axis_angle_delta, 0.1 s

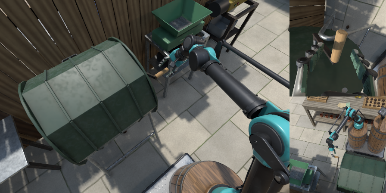R 429 691 969, -26 36 -90, 0 -93 -37, 69. Camera -14 295 1693, 28 39 -88, 79 -61 -2

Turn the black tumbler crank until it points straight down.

position: -0.7 1.1 -2.6; gripper: 4.6
